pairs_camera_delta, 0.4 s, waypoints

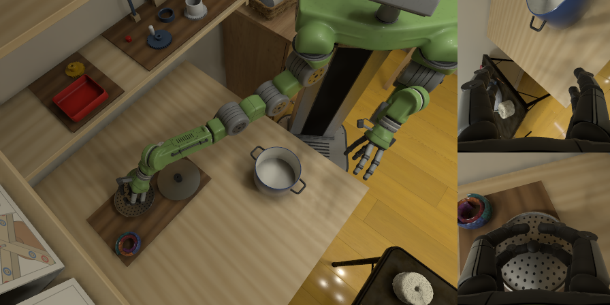R -395 173 1049, -58 63 52, -51 -78 37, 11, tips 18 -13 130, 18 14 130, -18 14 130, -18 -14 130. L 439 38 931, -45 78 44, 18 -40 90, 126, tips 18 74 147, 18 -74 147, -18 -74 147, -18 74 147. Base. Camera 1079, -4 -41 -91

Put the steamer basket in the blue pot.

R: position x=+0 y=+0 z=+2 grip=+1 thumb thumb_x=+0 thumb_y=-1 thumb_z=+0 index index_x=+0 index_y=-1 index_z=+0 middle middle_x=+0 middle_y=-1 middle_z=+0 ring ring_x=+0 ring_y=+1 ring_z=+0 | L: position x=+0 y=+0 z=+0 | base forward=+0 left=+0 turn_left=+0.0
